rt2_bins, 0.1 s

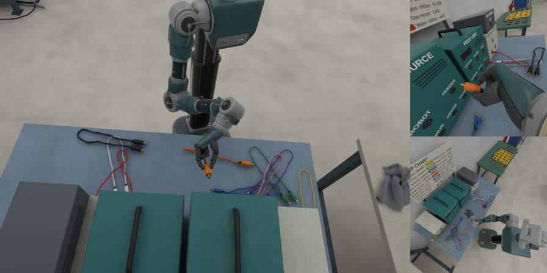R 538 -217 219, 77 -13 -63, -17 -98 0, 5, tips 15 33 124, 15 63 125, 7 45 62, -10 43 56, -22 42 51. Base. Camera 869 -408 1108, -44 22 -87, 31 95 8

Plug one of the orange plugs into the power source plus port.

0 131 127 111 130 137 122 255 128 128 128 128 128 128 128 128 128 128 128 128 128 128 128 128 128 128
